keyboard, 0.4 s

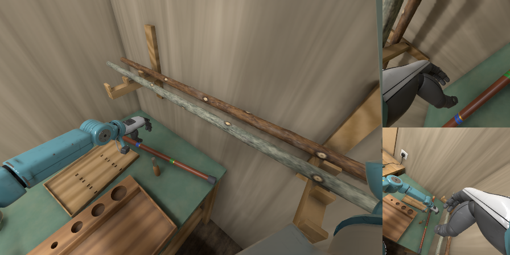R -63 -44 153, -1 100 1, -68 -1 73, 50, tips 15 15 124, 21 79 125, 4 79 126. L -204 484 460, 9 95 30, -48 31 -82, 43, tips 15 -17 125, 21 -75 126, 4 -76 125. Base. Head -22 44. Camera 616, 0 69 72, 100 0 0

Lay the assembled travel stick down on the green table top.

L> d1 r13 x1
